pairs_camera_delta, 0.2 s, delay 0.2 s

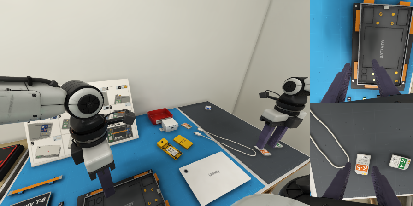R 469 176 510, 0 89 46, 99 -7 14, 47. L -135 223 340, 0 89 45, 55 37 -75, 47. Base. Camera 430, 0 -89 -45

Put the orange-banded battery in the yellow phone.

R: position x=+2 y=+15 z=+11 rotation rx=-0.5 ry=+0.6 rz=-0.1 grip=-5 | L: position x=+0 y=+0 z=+0 | base forward=+0 left=+0 turn_left=+0.0
